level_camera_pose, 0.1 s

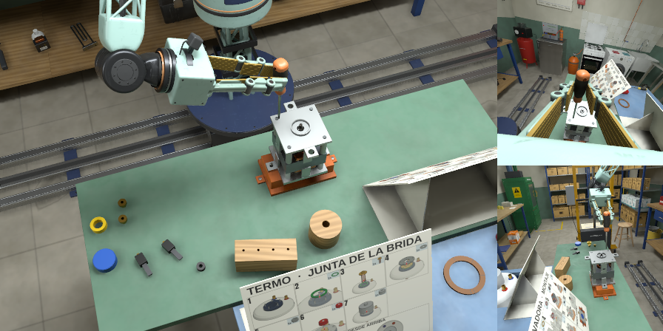R 25 912 807, 88 39 26, 29 -4 -96, 33. Base. Camera 1286, -2 85 53, 100 3 0
R506728452588539526529496404033 B500500500

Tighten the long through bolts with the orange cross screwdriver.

R506730454588540525529495404001
